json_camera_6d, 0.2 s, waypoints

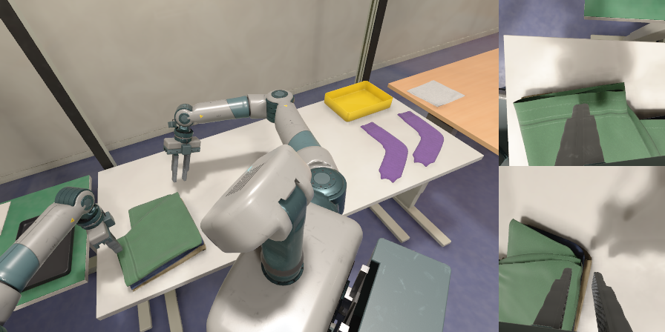R -279 47 1084, -19 88 43, 81 -11 58, 30. L -438 273 902, 8 70 71, -54 -57 62, 0. Base. Camera 886, -9 -70 -71
{"right": {"position": [-0.279, 0.047, 1.084], "rotation": [-0.560, -0.460, 0.690, 0.806, -0.108, 0.582], "gripper": 0.030}, "left": {"position": [-0.438, 0.273, 0.902], "rotation": [-0.838, 0.436, -0.328, -0.539, -0.568, 0.622], "gripper": 0.000}, "base": [0.000, 0.000, 0.000]}

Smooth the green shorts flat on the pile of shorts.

{"right": {"position": [-0.279, 0.047, 1.084], "rotation": [-0.559, -0.460, 0.689, 0.806, -0.109, 0.582], "gripper": 0.030}, "left": {"position": [-0.430, 0.279, 0.893], "rotation": [-0.837, 0.438, -0.327, -0.539, -0.564, 0.625], "gripper": 0.000}, "base": [0.000, 0.000, 0.000]}
